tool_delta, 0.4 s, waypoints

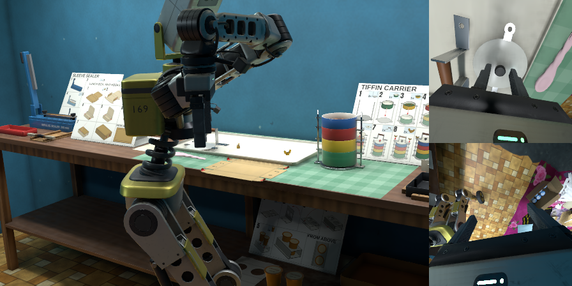R -34 232 1043, 0 100 0, -8 0 -100, 110. L -85 529 2254, 1 100 -1, -60 0 -80, 40. Base. Camera 1349, -1 23 97, 100 5 0

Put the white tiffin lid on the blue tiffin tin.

R500500500 L500500508500500500500 B500500500
